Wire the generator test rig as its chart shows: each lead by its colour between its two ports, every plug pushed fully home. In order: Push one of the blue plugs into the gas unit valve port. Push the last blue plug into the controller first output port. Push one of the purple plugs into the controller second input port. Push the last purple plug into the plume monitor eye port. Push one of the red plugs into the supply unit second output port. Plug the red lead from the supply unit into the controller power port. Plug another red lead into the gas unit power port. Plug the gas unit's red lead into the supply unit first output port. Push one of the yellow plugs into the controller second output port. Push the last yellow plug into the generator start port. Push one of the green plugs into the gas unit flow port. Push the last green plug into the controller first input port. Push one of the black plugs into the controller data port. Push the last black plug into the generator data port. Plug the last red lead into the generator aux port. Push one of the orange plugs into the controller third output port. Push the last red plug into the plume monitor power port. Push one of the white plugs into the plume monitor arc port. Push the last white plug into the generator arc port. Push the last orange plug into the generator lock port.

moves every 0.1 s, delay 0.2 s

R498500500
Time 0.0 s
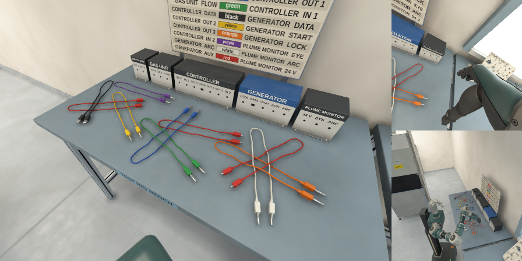C545 R587552306499600499574501567096t515488623i521606624m504606625r487607622l472604602e607526219 E548545

hold
Ri501500500r500489501l500498501
R499499500i502500500m501500500r500458494l502476507
Rm502500500r502436467l506446496
Rm502500500r503448447l507438468
Ri501500500r502476456l504462454
Rl502488463
Rl500500484
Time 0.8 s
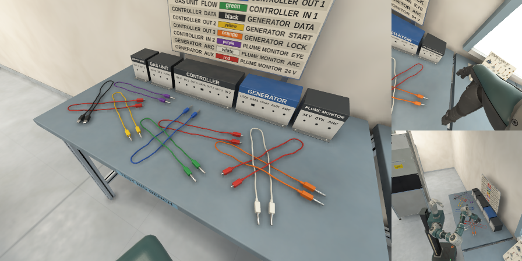C545 R588552306499600499574501567096t515488623i523606624m506606625r489543591l477550598e607526219 E548545

Ri500498501r500501495l501500494
Rt500506501i500491501m500494500
R498498500t500511501i500486501m500488500
Rt500511501i500488500m500488500
Rt500513500i500490499m500488500
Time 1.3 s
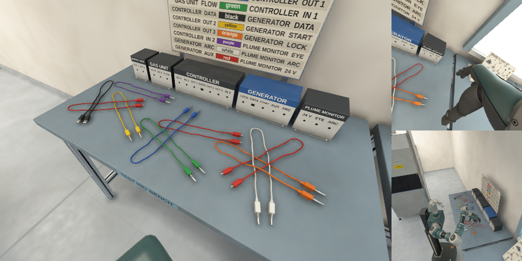C545 R588552306499600499574501567096t515489623i524602625m506605625r490540567l479539560e607526219 E548545

Rt500513500i500489500m500488500
Rt500513500i500488500m500488500
Rt500513500i500487500m500488500
Rt500511500i500488500m500488500
Rt500510500i500488500m500488500
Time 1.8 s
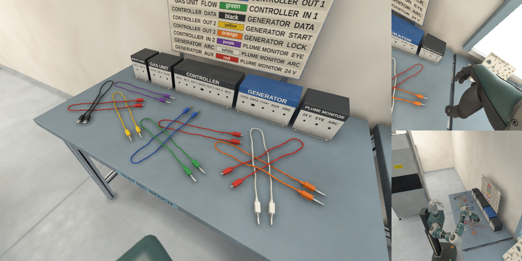C545 R588552306499600499574501567059t515509624i524582625m506585625r490540566l479539559e607526219 E548545

R497499500t500509500i500495500m500488500
Rt500509500i500495500m500495500
Rt500503500m500496500
Rt500503500
Rt500502499i500498499m500496499
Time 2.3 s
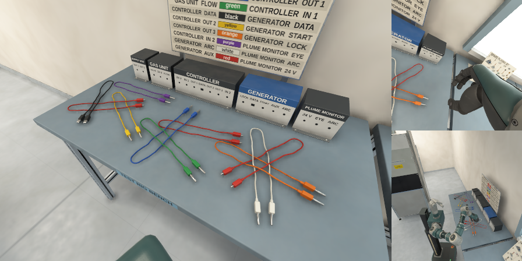C545 R587552306499600499574501567028t515524624i524568625m506568625r490540566l479539559e607526219 E548545

Rt500502500i501500500m500499500
R498496500i500501500e500497500
R498490500e500491500
R498484500e501485500
R499479500e501480500
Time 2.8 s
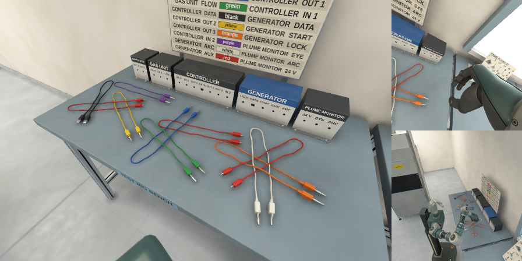C545 R587551306499600499574501567023t515528624i524566625m506565625r490540566l479539559e607526219 E548545

R499474500e500477500
R498472500e499476500
R498475500e499478500
R498479501e500481500
R498480501e500482500
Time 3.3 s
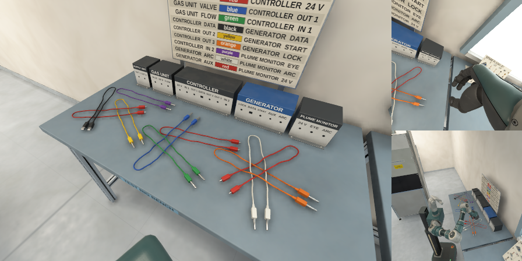C545 R587550306499600499574501567023t515528624i524566625m506566625r490540566l479539559e606525219 E548545

R498482500e501483500
R498480500e501481499
R499479500e501480499
R498479500e501480499
R498479500e501480500
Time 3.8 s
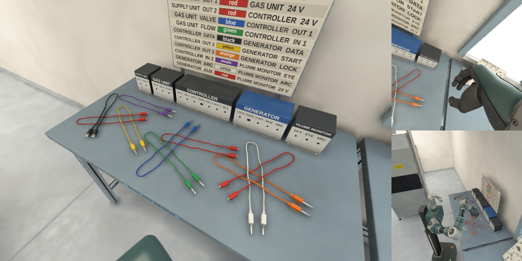C545 R587550306499600499574501567023t515528624i524566625m506566625r490540566l479539559e606525219 E548545

R498478500e500479500
R498479500e500480499
R498480500e500482500
R499483500e501483500
R498487500e502484499
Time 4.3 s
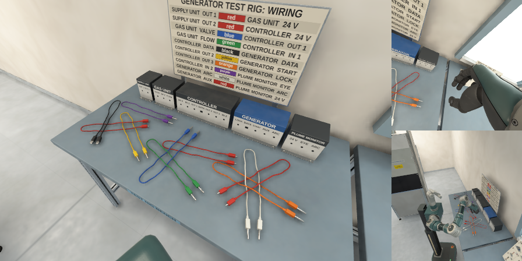C545 R587550306499600499574501567023t515528624i524566625m506566625r490540566l479539559e606525219 E548545

R498493500
hold
R499500500
hold
hold
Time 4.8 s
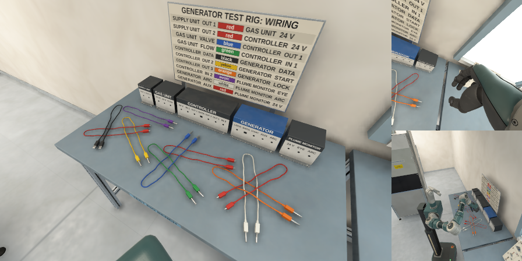C545 R587552306499600499574501567023t515528624i524566625m506566625r490540566l479539559e607526219 E548545

B500501501
B502505506
B504513516
B507523527
B510531536
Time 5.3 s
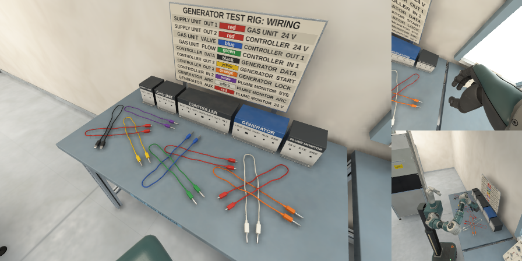C545 R587551306499600500574501567023t515528624i524566625m506566625r490540566l479539559e606526219 E548545

B512539545
B513546553
B514552560
B515557566
B516561571
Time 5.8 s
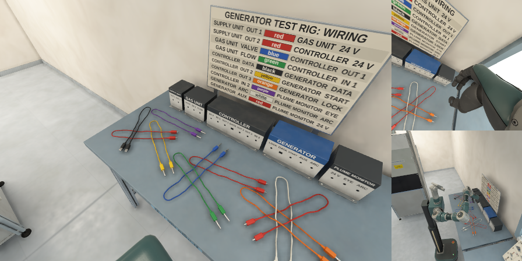C545 R587552307499600499574501567023t515528624i524566625m506566625r490540566l479539559e607526215 E548545

B517564575
B517567578
B517568579
B517568579
B517567578
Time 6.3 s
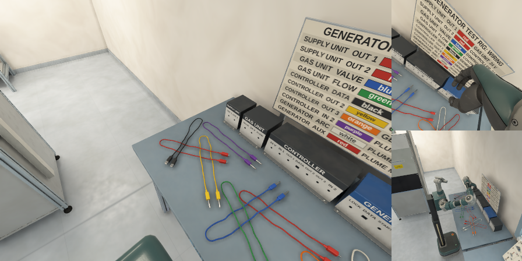C545 R587551306499600499574501567023t515528624i524566625m506566625r490540566l479539559e607525212 E548545

B517564575
B516561571
B515556566
B514551559
B513545552
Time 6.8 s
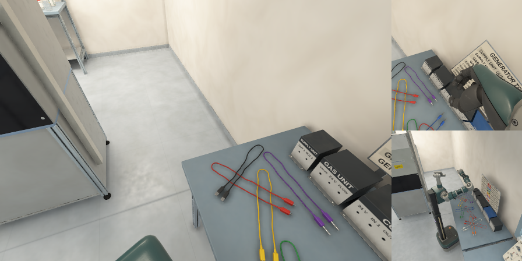C545 R587551306499600499574501567023t515528624i524566625m506566625r490540566l479539559e607525212 E548545

B511538544
B509530536
B506522526
B504513516
B502505507
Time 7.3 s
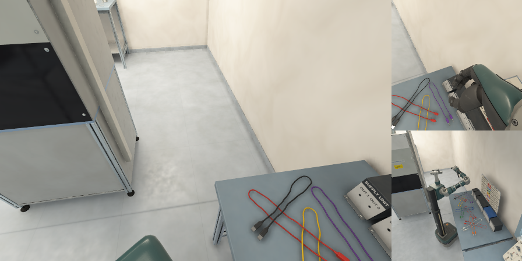C545 R587551306499600499574501567023t515528624i524566625m506566625r490540566l479539559e607525215 E548545

hold
hold
hold
hold
hold
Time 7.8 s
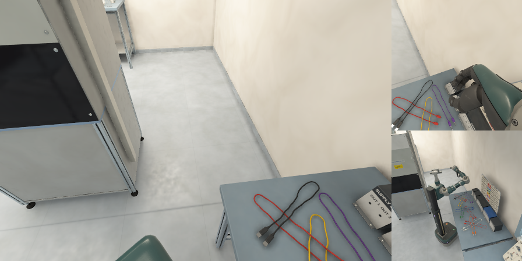C545 R587551306499600500574501567023t515528624i524566625m506566625r490540566l479539559e606526219 E548545

hold
hold
hold
E494501
E476504
E448509
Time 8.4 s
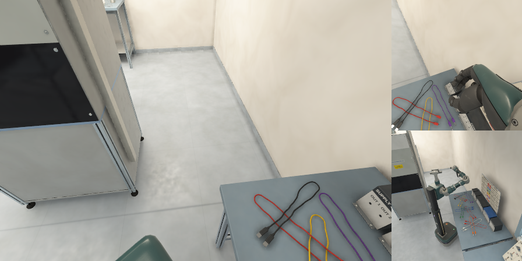C545 R587551306499600499574501567023t515528624i524566625m506566625r490540566l479539559e607526219 E548545

E416515
E387521
E363525
E348527
E341528
